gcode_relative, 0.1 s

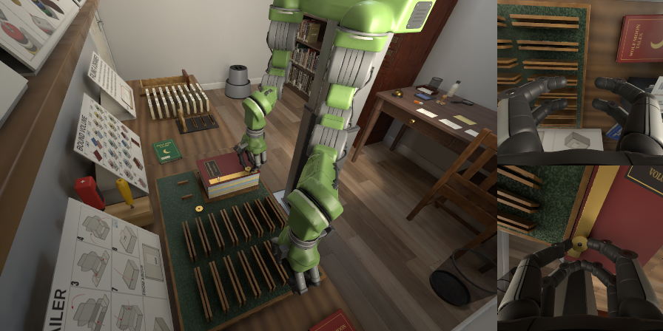R 353 136 117, 0 0 -100, 38 -92 0, 18, tips 18 -17 145, 18 17 146, -18 6 142, -18 -4 141. L 437 546 142, 0 1 -100, -1 100 1, 36, tips 18 27 131, 18 -26 131, -18 -26 130, -18 26 131. Base. Camera 655 717 695, -33 -67 -66, -91 40 5

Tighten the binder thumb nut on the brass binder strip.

T1 G91 G1 X0.0 Y0.0 Z0.0 A0.0 B0.0 C0.0 S21.7
T1 M100 (thumb) 0.0 -1.4 0.5
T1 M100 (index) 0.0 1.9 0.5
T1 M100 (middle) 0.0 1.8 0.8
T1 M100 (ring) 0.0 -1.1 0.7
T2 G91 G1 X0.0 Y0.0 Z0.0 A0.0 B0.0 C0.0 S36.2
